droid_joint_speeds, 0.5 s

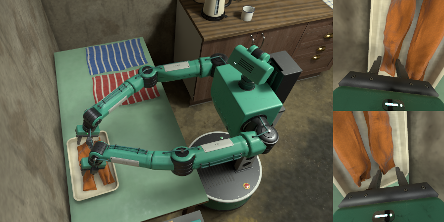R joints 89 9 -90 40 77 -68 -56, 885 -109 853, 41 2 -91, 91 0 41, 42. L joints 95 3 -110 36 98 -60 -56, 886 72 852, 41 -5 -91, -91 0 -41, 42. Torso joints 499. Base. Camera 721 729 2139, -20 -56 -80, -95 31 2

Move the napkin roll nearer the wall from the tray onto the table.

[-0.06, -0.14, 0.04, -0.30, 0.05, -0.03, -0.18, 0.62, -0.13, -0.19, 0.09, -0.46, 0.08, -0.12, -0.30, 0.62, 0.000, 0.000, 0.000, 0.000]
